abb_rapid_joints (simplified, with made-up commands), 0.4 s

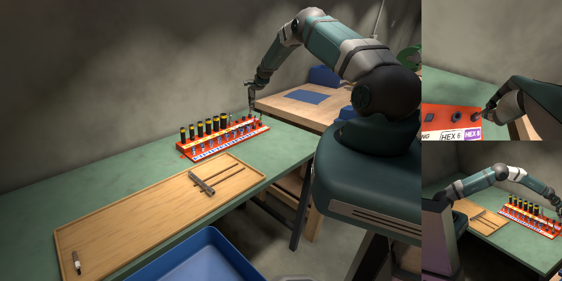R joints 51 65 64 14 6, 537 -564 115, 5 4 -100, 56 -83 0, 0, tips 15 36 125, 16 56 126, 7 45 64. Torso joints 758. Base. Camera 147 557 554, 44 -75 -49, -87 -49 -3
MoveAbsJ [51.2,64.5,64.0,14.4,5.8], v10, fine, tool0;
g_MoveTo 0.0;
Set_thumb [15.2,35.5,124.5];
Set_index [16.1,55.7,126.2];
Set_middle [6.6,44.5,64.4];
Set_torso [758.2];
Set_base [0.0,0.0,0.0];

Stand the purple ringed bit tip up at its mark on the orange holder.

MoveAbsJ [51.1,63.8,65.8,11.9,4.7], v30, fine, tool0;
g_MoveTo 0.4;
Set_thumb [17.2,45.5,122.5];
Set_index [17.1,45.7,123.2];
Set_middle [6.6,44.6,64.9];
Set_base [0.1,0.0,0.0];
